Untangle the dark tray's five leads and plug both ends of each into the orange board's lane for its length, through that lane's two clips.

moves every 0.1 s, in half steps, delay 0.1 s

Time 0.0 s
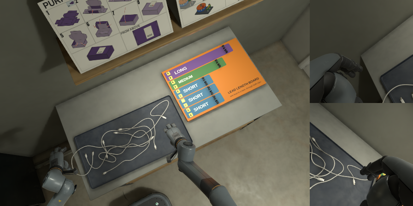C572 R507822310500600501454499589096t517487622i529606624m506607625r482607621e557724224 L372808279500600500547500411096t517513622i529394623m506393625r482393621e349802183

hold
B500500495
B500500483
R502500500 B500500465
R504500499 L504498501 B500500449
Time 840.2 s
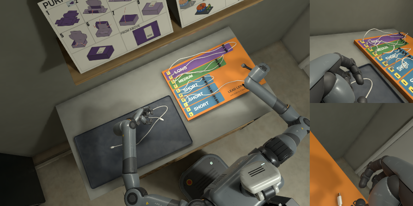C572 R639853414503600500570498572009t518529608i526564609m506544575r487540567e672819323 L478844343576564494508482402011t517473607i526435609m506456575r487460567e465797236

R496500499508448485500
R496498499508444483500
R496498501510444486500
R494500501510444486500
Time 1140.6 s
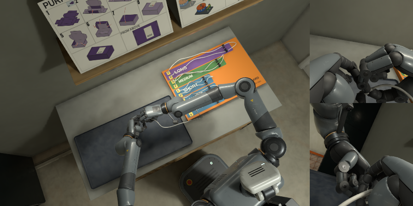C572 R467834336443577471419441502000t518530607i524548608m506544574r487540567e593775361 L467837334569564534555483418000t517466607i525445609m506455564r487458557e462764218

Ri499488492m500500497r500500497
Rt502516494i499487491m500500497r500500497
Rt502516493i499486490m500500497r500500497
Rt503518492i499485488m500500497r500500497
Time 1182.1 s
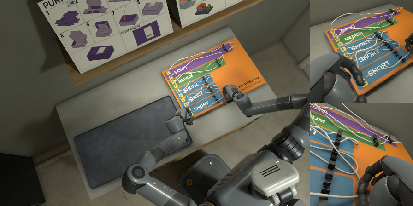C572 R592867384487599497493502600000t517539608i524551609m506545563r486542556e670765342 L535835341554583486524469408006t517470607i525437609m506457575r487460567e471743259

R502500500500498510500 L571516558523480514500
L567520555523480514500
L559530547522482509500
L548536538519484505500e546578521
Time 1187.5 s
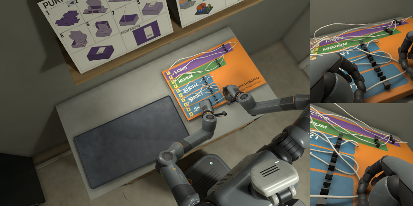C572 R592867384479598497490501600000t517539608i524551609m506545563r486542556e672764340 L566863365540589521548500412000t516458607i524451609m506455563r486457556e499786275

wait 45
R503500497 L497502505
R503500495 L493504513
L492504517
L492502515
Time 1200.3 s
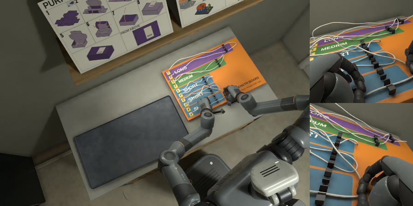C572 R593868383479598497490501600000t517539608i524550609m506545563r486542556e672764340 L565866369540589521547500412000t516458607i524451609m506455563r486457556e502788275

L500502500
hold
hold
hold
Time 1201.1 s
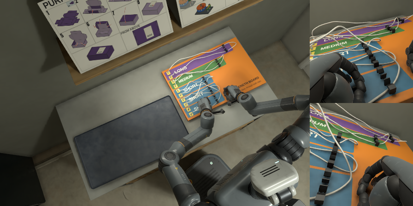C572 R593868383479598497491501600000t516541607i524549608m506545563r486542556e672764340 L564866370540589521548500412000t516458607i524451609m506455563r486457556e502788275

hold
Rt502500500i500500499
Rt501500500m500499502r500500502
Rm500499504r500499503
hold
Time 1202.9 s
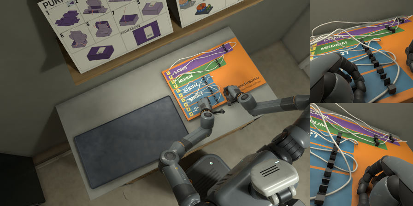C572 R593868383479598497490501600000t516540607i524550608m506544568r487542561e672764340 L564866370540589521548500412000t516458607i524451609m506455563r486457556e502788275

hold
hold
hold
hold
hold
hold
hold
hold
hold
hold
Rt501501500
hold
hold
Ri500500499
Rt501501499
hold
hold
Ri500499500
hold
hold
hold
hold
hold
hold
Rt501501500
hold
hold
hold
hold
Ri500499499
hold
hold
hold
hold
hold
hold
hold
hold
hold
hold
hold
hold
Rt501502500
Ri500498500
hold
Rt501501499
Ri500499499
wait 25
Rt501501499
hold
hold
hold
hold
hold
hold
hold
hold
hold
hold
hold
hold
hold
hold
hold
hold
hold
hold
hold
hold
hold
hold
hold
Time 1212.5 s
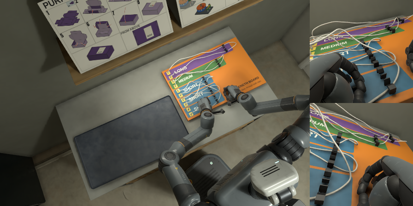C572 R593868383479598497490501600000t516540607i524550608m506544568r487542561e672764340 L564866370540589521548500412000t516458607i524451609m506455563r486457556e502788275

hold
hold
hold
hold
hold
hold
hold
hold
hold
hold
hold
hold
hold
hold
hold
hold
hold
hold
hold
hold
hold
hold
hold
hold
Rt501501500
hold
hold
hold
hold
hold
hold
hold
hold
hold
hold
hold
hold
hold
hold
hold
hold
hold
hold
hold
hold
hold
hold
hold
hold
hold
hold
hold
hold
hold
hold
hold
hold
hold
hold
hold
hold
hold
hold
hold
hold
hold
hold
hold
hold
hold
hold
hold
hold
hold
hold
hold
hold
hold
hold
hold
hold
hold
hold
hold
hold
hold
hold
hold
hold
hold
hold
hold
hold
hold
hold
hold
hold
hold
hold
hold
hold
hold
hold
hold
hold
hold
hold
hold
hold
hold
hold
hold
hold
hold
hold
hold
hold
hold
hold
Rt501502499
hold
hold
hold
hold
hold
hold
hold
hold
hold
hold
hold
hold
hold
Rt501501500
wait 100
R502476500 L495480497
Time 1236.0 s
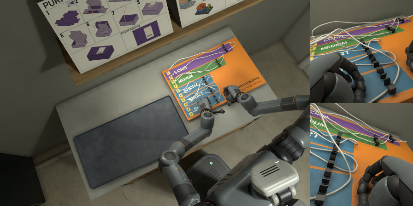C572 R593868383479598497490501600000t516540607i524550608m506544568r487542561e672764340 L564866370540589521548500412000t516458607i524451609m506455563r486457556e502788275

R501452502t500498499i500503500m500499502r500499501 L489460493t503497498i500503497m500500502r500500502e472470504
R499442504500504500500t500493500i501509501m500499504r500499504 L484450488498500500500t502506499i501493499m500501507r500502506
R496442509500508500500t500489501i501513501m500500506r500499505 L482448479494502501500t501513501i501486500m500500508r500502507
R492442517500516500500t500491501r500500505 L478442470492506500500t500513502i501486501m500500506r500501505
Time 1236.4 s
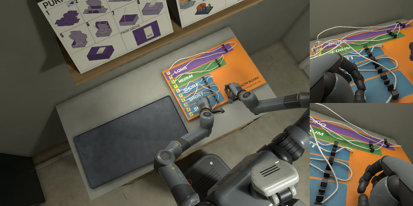C572 R593858384478598497493501600000t516536607i525556609m506543571r487540563e673756340 L562858367540589520547499412000t517461607i524447608m506456568r487459560e497783275

R489444520500520500500 L474436463490508498500t500509501m500500506r500501505e445434491
R489452520500520500500r500500501 L467440457486510497500
R490460516500516498500t501500500 L456446451485512494500
R494478507500510498500i500499500 L443454445482514490500
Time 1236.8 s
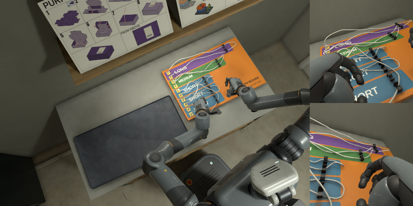C572 R591847388478597500505501600008t516529608i525564609m506544574r487541567e672750341 L557846360542590512543493410009t517472608i526435609m506456574r487460565e486770273

R498492501t501501500 L428466440478516487500e445416456
L420474438478518487500e454402458
Re500500500 L418476439479518485500e467398457
L415478441484514480500e472406452
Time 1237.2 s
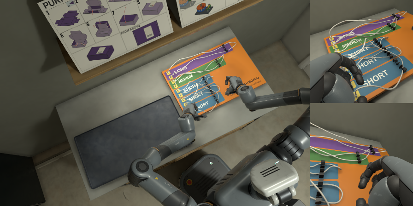C572 R591844389479598501509501600007t517530608i525563609m506544574r487540567e672749342 L540838345550586492529475408010t517472608i526435609m506456575r487460566e473753264

R500500500 L413480442489510477500e480418452
L414484447493504476500e478452444
L421486451497502477500e466510418
L437488460498502481500
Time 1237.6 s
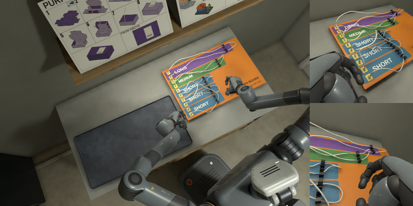C572 R591845389479598501509501600007t517530608i525563609m506544574r487540567e672749342 L525833334562577484519465409010t517472608i526435609m506456575r487460566e468737252

L454494470499502485500
L475498484500502492500
hold
hold
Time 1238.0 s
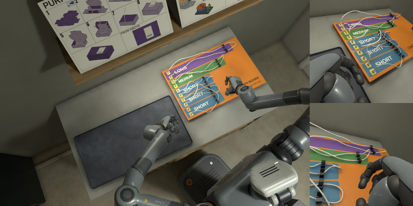C572 R590844389479598501509501600007t517530608i525563609m506544574r487540567e672749342 L514831327570569483514463408010t517472608i526435609m506456575r487460566e462743239

hold
R470500505500512500500
R438500512500524500500e469574528
R413500520500534498500
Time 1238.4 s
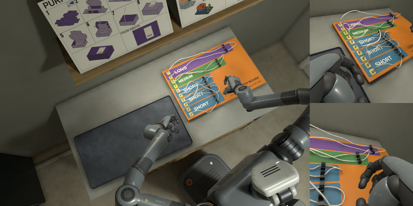C572 R587845390478598502516501599007t517530608i525563609m506544574r487540567e671752343 L515831327570569482514462408010t517472608i526435609m506456575r487460566e462744239

R397502525499540496500t500501500i500499500
R396506521499540498500i500497499
R406510517500536498500i500499500
R434522509500522498500
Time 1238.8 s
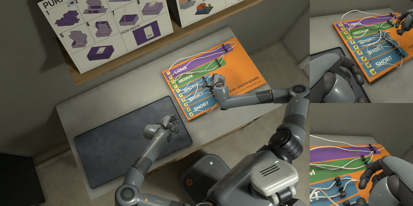C572 R565846396481598507543502590006t517531608i525561609m506544574r487540567e653776351 L515832328570569482514462408010t517472608i526435609m506456575r487460566e462744239

R463530501i500501500e453528505 L500498498
R487522501502502500500
hold
hold
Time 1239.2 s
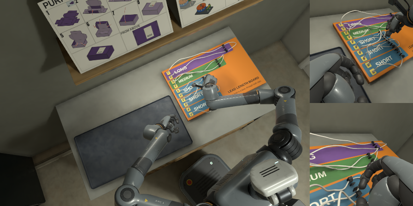C572 R558851396483598509549501587006t517531608i525562609m506544574r487540567e641784353 L514831327570569482514462408010t517472608i526435609m506456575r487460566e462744239

hold
R496514501t500499500i500501500
R493528503
R493532504
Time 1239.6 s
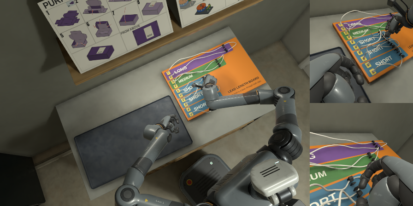C572 R558853397483598509549501587006t517531608i525562609m506544574r487540567e641785353 L515831327570569482514462408010t517472608i526435609m506456575r487460566e462744239

R495528505
R496524501
R498520501
R498512500
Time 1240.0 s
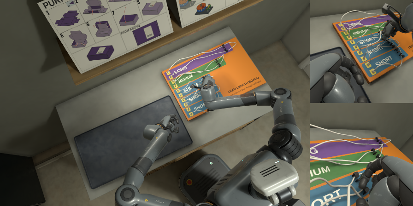C572 R557859397483598508549501587007t517530608i525563609m506544574r487540567e638788352 L515831328570569482514462408010t517472608i526435609m506456575r487460566e462744239

hold
R500500500
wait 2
R501502504
R501504506t500503500i500497500
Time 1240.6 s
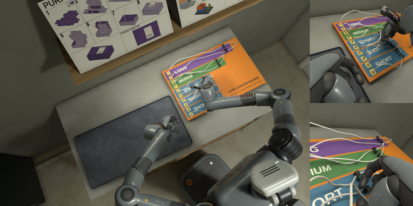C572 R556860398483598509549501587007t517530608i525563609m506544574r487540567e637788351 L515831327570569482514462408010t517472608i526435609m506456575r487460566e462744239

Rt500505500i500495500
R500500502
Rt500503500i500495500
Rt500502500i500495500
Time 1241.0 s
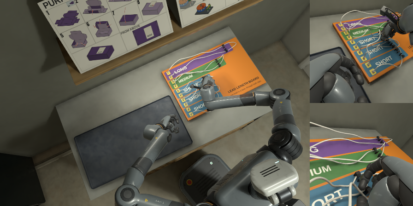C572 R556860398483598509549501587002t517533608i525559609m506544574r487540567e637789351 L515831328570569482514462408010t517472608i526435609m506456575r487460566e462744239

Rt500502500i500495500
Rt500503500i500495500
Rt500504500i500495500
Rt500504500i500495499
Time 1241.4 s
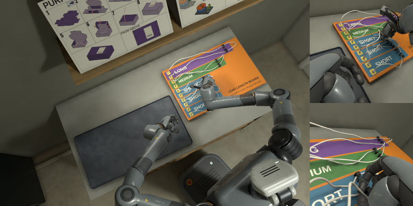C572 R556860399482598509549501587000t517536608i524553609m506544574r487540567e637789351 L515831327570569482514462408010t517472608i526435609m506456575r487460566e462744239

Rt500505499i500495498
Rt500502498i500498498
Rt500505497i499495497m500500499r500500499
Rt501507496i500492495m500500497r500500497
Rt501508496
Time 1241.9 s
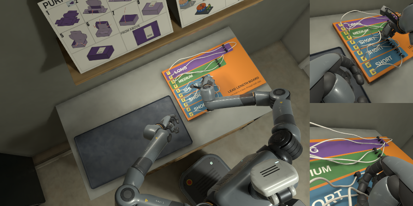C572 R556860399482598509549501587000t518537608i524552609m506544574r487540566e637789351 L515831327570569482514462408010t517472608i526435609m506456575r487460566e462744239

Rm500500497r500500497
Rm500500497r500500497
Rm500500497r500500497
Rm500500497r500500497
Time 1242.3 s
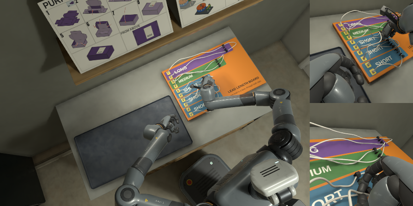C572 R556860399482598509549501587000t518538607i524551609m506544571r487540563e637789351 L515831327570569482514462408010t517472608i526435609m506456575r487460566e462744239

Rm500500497r500500497
R502500499500498500500m500500497
R506498491499492498500m500500497r500501497
R513496480499482498500m500500497
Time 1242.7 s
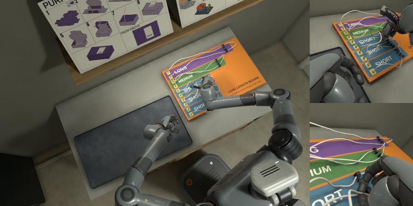C572 R556860399482598509549501587000t518538607i524551609m506544567r487540559e638788351 L515831327570569482514462408010t517472608i526435609m506456575r487460566e462744239

R519494472499474498500
R524492467497470495500m500501498r500501499e543468502
R525494465497466493500r500502499e543464502
R525498465497466493500
